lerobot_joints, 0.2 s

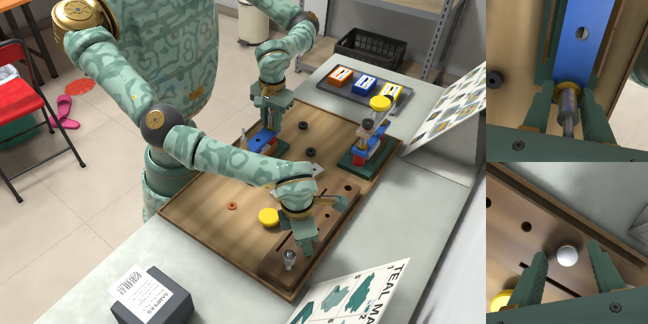R joints 72 13 -58 36 88 -91 -2, 652 -206 57, 13 12 -98, 71 -71 1, 46. L joints 62 20 -72 109 108 -130 37, 387 44 101, 0 -1 -100, -100 0 0, 30. Torso joints 356. Base. Camera 870 -676 822, -45 54 -71, 79 61 -4
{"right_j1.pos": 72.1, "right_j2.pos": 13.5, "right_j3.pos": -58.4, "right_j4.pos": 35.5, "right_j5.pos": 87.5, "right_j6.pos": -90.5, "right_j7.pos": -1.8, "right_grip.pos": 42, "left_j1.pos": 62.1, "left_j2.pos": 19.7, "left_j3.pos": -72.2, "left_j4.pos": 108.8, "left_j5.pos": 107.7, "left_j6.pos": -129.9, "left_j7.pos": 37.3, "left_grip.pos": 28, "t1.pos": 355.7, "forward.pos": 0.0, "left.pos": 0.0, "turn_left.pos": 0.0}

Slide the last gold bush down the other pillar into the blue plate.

{"right_j1.pos": 72.4, "right_j2.pos": 12.9, "right_j3.pos": -58.4, "right_j4.pos": 34.1, "right_j5.pos": 87.5, "right_j6.pos": -90.3, "right_j7.pos": -2.6, "right_grip.pos": 42, "left_j1.pos": 60.2, "left_j2.pos": 19.6, "left_j3.pos": -72.0, "left_j4.pos": 107.6, "left_j5.pos": 105.1, "left_j6.pos": -129.2, "left_j7.pos": 35.4, "left_grip.pos": 19, "t1.pos": 355.1, "forward.pos": 0.2, "left.pos": -0.2, "turn_left.pos": 0.0}
